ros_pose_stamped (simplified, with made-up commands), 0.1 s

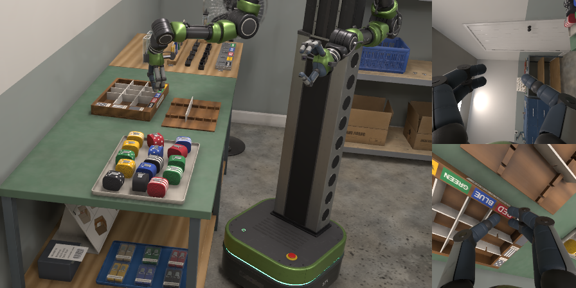R 467 -405 92, 3 11 -99, 27 96 12, 12, tips 0 -15 145, 12 14 147, -12 14 146. L 441 221 349, 98 -6 16, 17 11 -98, 55, tips 0 37 135, 12 -35 135, -12 -36 136. Base. Camera 1850 1063 845, -69 -57 -44, -66 75 7
right_pose: {position: {x: 0.4670, y: -0.4045, z: 0.0921}, orientation: {x: 0.136, y: 0.989, z: 0.059, w: 0.008}}
right_gripper: {position: 0.0121}
right_thumb: {thumb_x: 0.0000, thumb_y: -0.0152, thumb_z: 0.1453}
right_index: {index_x: 0.0115, index_y: 0.0142, index_z: 0.1468}
right_middle: {middle_x: -0.0115, middle_y: 0.0139, middle_z: 0.1464}
left_pose: {position: {x: 0.4408, y: 0.2212, z: 0.3490}, orientation: {x: -0.416, y: 0.496, z: -0.523, w: 0.554}}
left_gripper: {position: 0.0555}
left_thumb: {thumb_x: 0.0000, thumb_y: 0.0369, thumb_z: 0.1348}
left_index: {index_x: 0.0115, index_y: -0.0354, index_z: 0.1355}
left_middle: {middle_x: -0.0115, middle_y: -0.0359, middle_z: 0.1356}
base: {forward: 0.0000, left: 0.0000, turn_left: 0.000}

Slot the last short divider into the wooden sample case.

right_pose: {position: {x: 0.4379, y: -0.3456, z: 0.0895}, orientation: {x: -0.103, y: 0.993, z: 0.057, w: -0.005}}
right_index: {index_x: 0.0115, index_y: 0.0141, index_z: 0.1469}
right_middle: {middle_x: -0.0115, middle_y: 0.0138, middle_z: 0.1463}
left_pose: {position: {x: 0.4411, y: 0.2209, z: 0.3489}, orientation: {x: -0.416, y: 0.496, z: -0.523, w: 0.554}}
left_gripper: {position: 0.0552}
left_thumb: {thumb_x: 0.0000, thumb_y: 0.0369, thumb_z: 0.1344}
left_index: {index_x: 0.0115, index_y: -0.0357, index_z: 0.1355}
left_middle: {middle_x: -0.0115, middle_y: -0.0363, middle_z: 0.1356}
base: {forward: 0.0000, left: -0.0001, turn_left: 0.000}
